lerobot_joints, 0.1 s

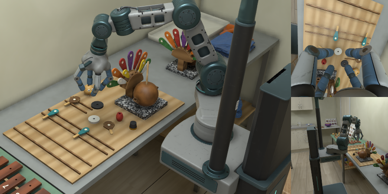R joints 50 -96 22 87 7 62 72, 500 181 209, 15 7 -99, 84 -54 9, 49, tips 0 -34 157, 34 0 158, 0 34 158, -34 0 157. Torso joints 586. Base. Camera -515 1151 1114, 51 -66 -56, -76 -64 6
{"j1.pos": 50.0, "j2.pos": -95.6, "j3.pos": 21.9, "j4.pos": 87.5, "j5.pos": 6.7, "j6.pos": 61.7, "j7.pos": 71.7, "grip.pos": 31, "thumb_x.pos": 0.0, "thumb_y.pos": -34.1, "thumb_z.pos": 157.5, "index_x.pos": 34.2, "index_y.pos": 0.0, "index_z.pos": 157.6, "middle_x.pos": 0.0, "middle_y.pos": 33.9, "middle_z.pos": 158.0, "ring_x.pos": -34.1, "ring_y.pos": 0.0, "ring_z.pos": 157.4, "t1.pos": 586.2, "forward.pos": 0.0, "left.pos": 0.0, "turn_left.pos": 0.0}

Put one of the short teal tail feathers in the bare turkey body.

{"j1.pos": 45.4, "j2.pos": -91.8, "j3.pos": 29.8, "j4.pos": 84.6, "j5.pos": 3.1, "j6.pos": 60.9, "j7.pos": 81.9, "grip.pos": 31, "thumb_x.pos": 0.0, "thumb_y.pos": -34.1, "thumb_z.pos": 157.5, "index_x.pos": 34.4, "index_y.pos": 0.0, "index_z.pos": 157.6, "middle_x.pos": 0.0, "middle_y.pos": 33.8, "middle_z.pos": 158.0, "ring_x.pos": -34.7, "ring_y.pos": 0.0, "ring_z.pos": 157.0, "t1.pos": 586.2, "forward.pos": 0.0, "left.pos": 0.0, "turn_left.pos": 0.0}
